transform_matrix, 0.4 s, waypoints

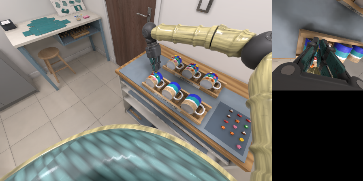R 686 222 928, -8 -37 -93, -21 -90 37, 7. Base. Camera 114 38 1438, 52 31 -80, 52 -86 0
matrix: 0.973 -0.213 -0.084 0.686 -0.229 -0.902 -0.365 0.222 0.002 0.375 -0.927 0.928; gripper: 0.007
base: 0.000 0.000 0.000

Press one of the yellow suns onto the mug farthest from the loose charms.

matrix: 0.973 -0.213 -0.084 0.686 -0.229 -0.902 -0.366 0.218 0.002 0.376 -0.927 0.921; gripper: 0.000
